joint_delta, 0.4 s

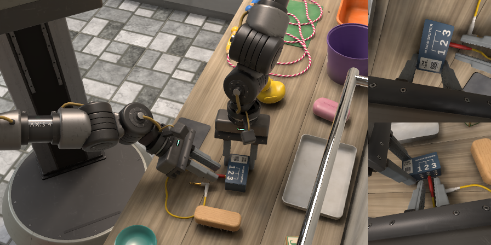R joints 60 -12 -102 72 -11 -37 -98, 502 279 25, 47 67 -58, 82 -57 0, 19. L joints 91 51 -122 106 -48 -11 -73, 498 346 19, 17 -12 -98, -56 -83 0, 44. Torso joints 686. Camera 1114 6 921, -64 22 -74, 38 92 -5

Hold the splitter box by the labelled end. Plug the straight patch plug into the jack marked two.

R535568555682407398560500 L509503502507492503505518
